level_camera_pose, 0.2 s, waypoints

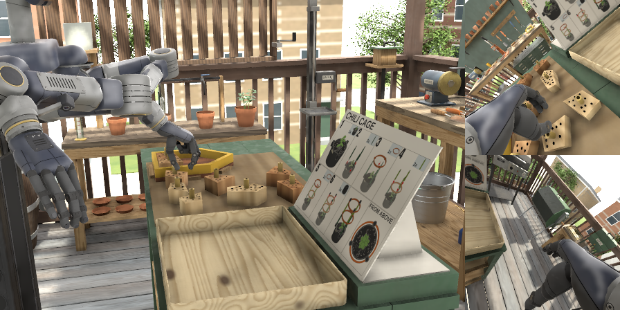R -300 311 793, 3 100 -4, 75 -5 -66, 96, tips 15 -12 123, 21 106 124, 4 106 125, -13 107 122, -28 104 102. L -157 425 1429, 5 100 1, -99 5 -16, 24, tips 15 -27 125, 24 -66 126, 6 -66 125, -10 -40 66, -22 -39 59. Base. Camera 559, -1 27 96, 100 3 0
R425578448503600496575495434096t500500500i500500500m500500500r500500500l500500500 L461606607505600501401505484024t500500500i500500500m500500500r500500500l500500500 B500500500

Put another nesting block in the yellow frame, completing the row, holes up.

R425578448503600497576495435096 L466610589505600500401505510023t499500500i500499500
